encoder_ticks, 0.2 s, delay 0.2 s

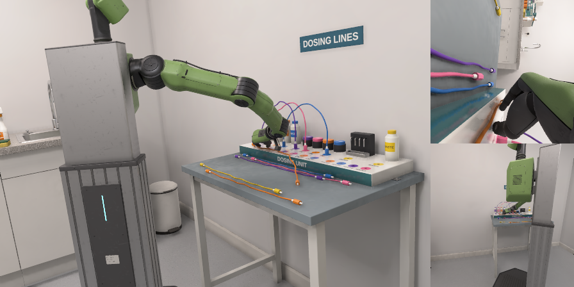R joints -33 73 66 50 -3, 404 -567 858, 81 -19 -56, 30 95 11, 12, tips 14 28 124, 15 66 126, 7 43 74, -10 40 66. Torso joints 695. Base. Camera -1275 -484 1220, 98 8 -19, 7 -99 -9
1672,2877,2794,2620,2015,12,14,28,124,15,66,126,7,43,74,-10,40,66,695,0,0,2048

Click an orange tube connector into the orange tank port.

1682,2896,2754,2731,2037,11,16,29,125,15,65,126,7,43,74,-10,40,65,695,0,0,2048
